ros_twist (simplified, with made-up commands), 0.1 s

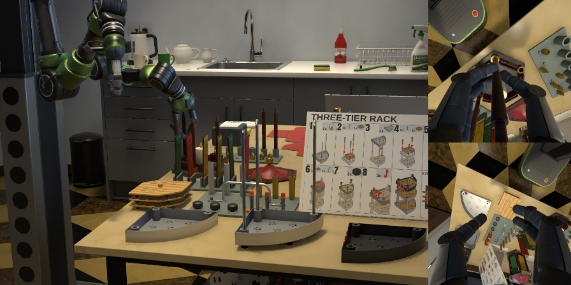R 402 -400 360, 0 0 -100, -49 87 0, 45, tips 0 -31 145, 12 31 147, -12 31 147. L 410 138 120, 4 6 -100, 65 76 8, 2, tips 0 8 144, 12 -12 146, -12 -11 146. Base. Camera 1209 -2120 639, -29 93 -22, 96 29 -2

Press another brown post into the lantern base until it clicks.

right_twist: {linear: {x: 0.000, y: 0.000, z: 0.000}, angular: {x: 0.00, y: 0.00, z: 0.00}}
right_gripper: {position: 0.045}
right_thumb: {thumb_x: 0.000, thumb_y: 0.000, thumb_z: 0.000}
right_index: {index_x: 0.000, index_y: 0.000, index_z: 0.000}
right_middle: {middle_x: 0.000, middle_y: 0.000, middle_z: 0.000}
left_twist: {linear: {x: -0.002, y: 0.003, z: -0.023}, angular: {x: 0.00, y: 0.00, z: 0.00}}
left_gripper: {position: 0.000}
left_thumb: {thumb_x: 0.000, thumb_y: 0.000, thumb_z: 0.000}
left_index: {index_x: 0.000, index_y: 0.000, index_z: 0.000}
left_middle: {middle_x: 0.000, middle_y: 0.000, middle_z: 0.000}
cmd_vel: {linear: {x: 0.000, y: 0.000}, angular: {z: 0.00}}
